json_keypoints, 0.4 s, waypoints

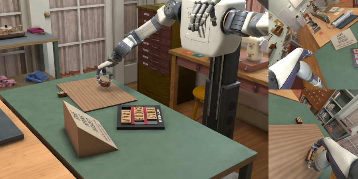R 447 -361 66, 0 0 -100, 45 -89 0, 40, tips 15 19 124, 24 73 126, 7 74 125, -10 41 60, -21 40 55. L 477 346 500, 0 0 -100, -100 0 0, 96, tips 15 12 123, 21 -106 124, 4 -106 125, -13 -107 122, -28 -104 102. Base. Camera 1408 1172 744, -56 -74 -37, -80 60 1
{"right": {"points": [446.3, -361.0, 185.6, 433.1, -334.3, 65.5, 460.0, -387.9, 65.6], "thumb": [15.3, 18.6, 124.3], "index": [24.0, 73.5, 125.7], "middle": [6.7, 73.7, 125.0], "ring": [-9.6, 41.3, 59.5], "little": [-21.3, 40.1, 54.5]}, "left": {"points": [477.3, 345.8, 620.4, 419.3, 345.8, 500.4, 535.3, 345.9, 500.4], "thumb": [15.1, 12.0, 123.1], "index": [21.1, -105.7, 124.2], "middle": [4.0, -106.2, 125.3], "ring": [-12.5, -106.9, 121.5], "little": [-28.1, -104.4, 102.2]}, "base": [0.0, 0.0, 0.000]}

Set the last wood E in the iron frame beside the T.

{"right": {"points": [461.8, -279.5, 191.1, 450.6, -262.8, 70.6, 476.1, -300.4, 71.6], "thumb": [15.5, 24.8, 123.5], "index": [23.6, 70.5, 124.7], "middle": [6.6, 70.7, 124.4], "ring": [-9.7, 41.0, 59.9], "little": [-21.4, 41.1, 53.5]}, "left": {"points": [477.5, 346.5, 620.0, 419.6, 346.4, 500.0, 535.6, 346.5, 500.1]}, "base": [0.0, 0.1, 0.000]}
